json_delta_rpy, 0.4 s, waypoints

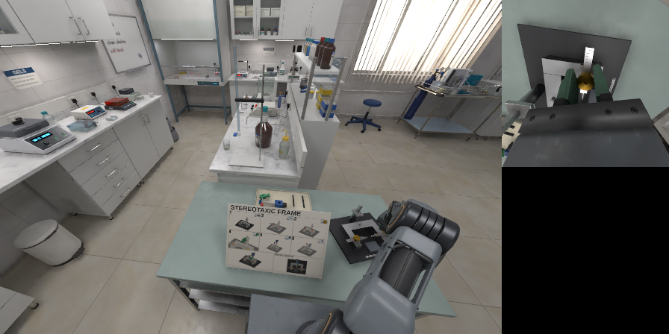R 532 -412 94, 18 -27 -95, -81 -58 1, 27. Base. Camera 25 177 830, 77 10 -63, 13 -99 0

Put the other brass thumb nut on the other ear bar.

{"arm": {"position": {"x": 0.0, "y": 0.0, "z": -14.0}, "grip": 0.00}, "base": {"forward": 0.2, "left": 0.0, "turn_left": 0.0}}
